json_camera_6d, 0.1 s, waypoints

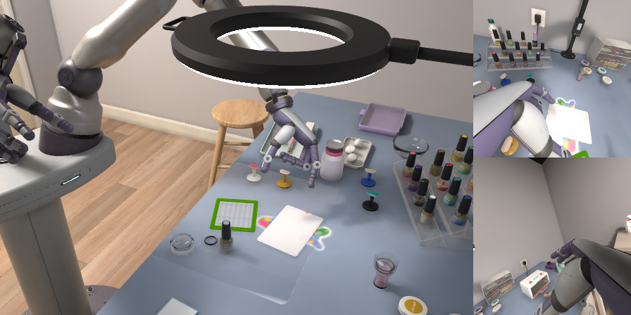R -307 -41 688, 82 57 2, -13 22 -97, 106, tips 16 -12 136, 28 115 137, 6 116 138, -18 116 134. L 117 38 962, -31 95 -10, -95 -31 -5, 58, tips 17 4 137, 27 -105 138, 6 -37 98, -11 -30 88. Camera 641, 0 -85 -53
{"right": {"position": [-0.307, -0.041, 0.688], "rotation": [0.553, -0.793, -0.256, -0.128, 0.223, -0.966], "gripper": 0.106, "thumb": [0.016, -0.012, 0.136], "index": [0.028, 0.115, 0.137], "middle": [0.006, 0.116, 0.138], "ring": [-0.018, 0.116, 0.134]}, "left": {"position": [0.117, 0.038, 0.962], "rotation": [0.083, -0.083, -0.993, -0.948, -0.313, -0.053], "gripper": 0.058, "thumb": [0.017, 0.004, 0.137], "index": [0.027, -0.105, 0.138], "middle": [0.006, -0.037, 0.098], "ring": [-0.011, -0.030, 0.088]}}

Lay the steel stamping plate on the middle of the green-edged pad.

{"right": {"position": [-0.307, -0.040, 0.688], "rotation": [0.553, -0.793, -0.256, -0.128, 0.223, -0.966], "gripper": 0.106, "thumb": [0.016, -0.012, 0.136], "index": [0.028, 0.115, 0.137], "middle": [0.005, 0.116, 0.138], "ring": [-0.018, 0.116, 0.134]}, "left": {"position": [0.127, 0.107, 0.946], "rotation": [-0.212, -0.080, -0.974, -0.921, -0.317, 0.227], "gripper": 0.058, "thumb": [0.017, 0.003, 0.137], "index": [0.028, -0.106, 0.138], "middle": [0.005, -0.037, 0.099], "ring": [-0.011, -0.030, 0.088]}}
